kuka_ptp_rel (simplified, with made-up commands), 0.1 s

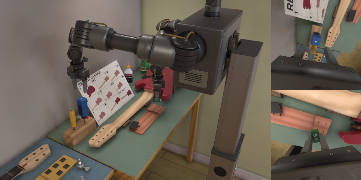R joints 73 21 -114 115 -68 -27 -25, 361 -156 119, 0 1 -100, 45 -89 0, 25. L joints 98 15 -119 67 -68 17 52, 635 209 286, 0 0 -100, -100 2 0, 60. Torso joints 939. Base. Camera -228 1084 951, 45 -75 -49, -86 -51 -1

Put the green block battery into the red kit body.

R: PTP_REL {A1 -0.25, A2 4.55, A3 0.48, A4 0.55, A5 0.93, A6 -0.16, A7 2.92}
R: GRIP(0.0)
L: PTP_REL {A1 0.00, A2 -0.06, A3 0.00, A4 -0.03, A5 -0.02, A6 0.01, A7 0.02}
